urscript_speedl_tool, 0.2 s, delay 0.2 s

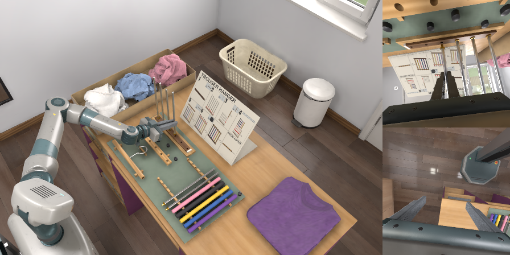R 119 1129 154, 0 100 0, -62 0 79, 128. L -87 1297 1078, 74 35 58, -62 0 79, 8. Base. Camera 1442, 0 78 63, 100 0 0

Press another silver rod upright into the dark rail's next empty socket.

speedl(in_tool([0.000, 0.000, 0.000, 0.00, 0.00, 0.00]), a=5) # right
rq_move(0) # right
speedl(in_tool([0.009, -0.004, 0.004, 0.00, 0.00, 0.00]), a=5) # left
rq_move(254) # left
set_base([0.000, 0.000, 0.00])
